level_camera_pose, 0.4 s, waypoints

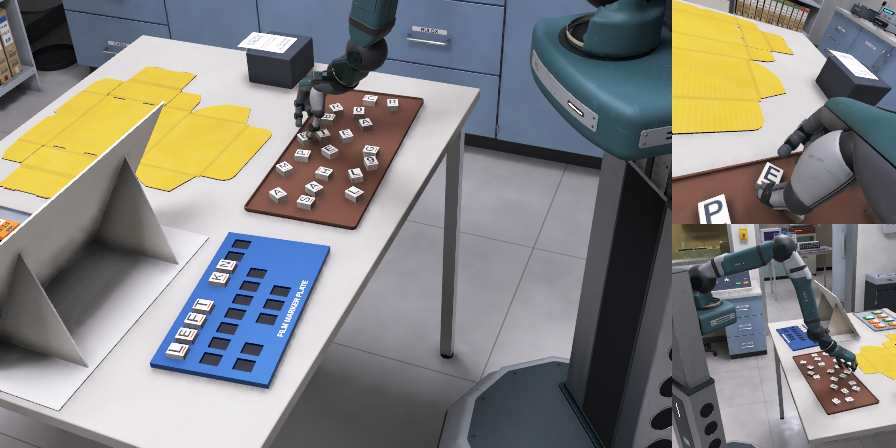R -105 898 1505, -30 94 -16, -45 0 89, 21, tips 15 21 124, 15 72 126, 6 43 74. Base. Camera 937, -3 61 80, 100 5 0
R474725626470594484455500589021t500500500i500500500m500500500 B500500500

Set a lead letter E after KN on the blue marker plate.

R474728626470594485454500589010t499510500i500494500
